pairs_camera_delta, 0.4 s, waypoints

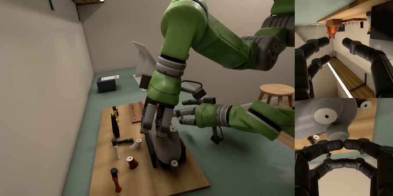R 7 80 418, -25 89 37, 0 39 -92, 0, tips 18 -7 130, 18 7 129, -18 5 129, -18 -5 129. L 111 45 589, -60 -2 80, -77 26 -58, 21, tips 18 4 145, 18 -33 147, -18 -33 146, -18 106 126. Base. Camera 359, -12 -92 -38

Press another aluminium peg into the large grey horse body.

R: position x=+1 y=+8 z=+4 rotation rx=-0.2 ry=+0.4 rz=+0.1 grip=+1 thumb thumb_x=+0 thumb_y=+19 thumb_z=-14 index index_x=+0 index_y=-29 index_z=-26 middle middle_x=+0 middle_y=-27 middle_z=-24 ring ring_x=+0 ring_y=+27 ring_z=-24 | L: position x=+3 y=+12 z=+4 rotation rx=+2.6 ry=+0.6 rz=-3.5 grip=+1 thumb thumb_x=+0 thumb_y=+0 thumb_z=+0 index index_x=+0 index_y=+0 index_z=+0 middle middle_x=+0 middle_y=+0 middle_z=+0 ring ring_x=+0 ring_y=+1 ring_z=-1 | base forward=+0 left=+0 turn_left=+0.0
